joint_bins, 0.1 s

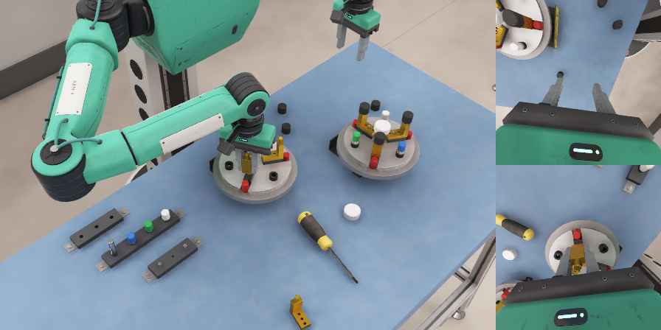R joints 82 46 -81 123 -93 96 -44, 468 -166 124, 0 1 -100, -86 -52 -1, 22. L joints 111 61 -99 136 -76 89 -16, 394 238 198, 0 0 -100, -100 0 0, 56. Torso joints 623. Base. Camera 1135 -741 1116, -50 43 -75, 66 75 0

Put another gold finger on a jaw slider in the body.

127 128 127 128 127 127 128 0 128 128 128 128 128 128 128 129 128 128 128 128
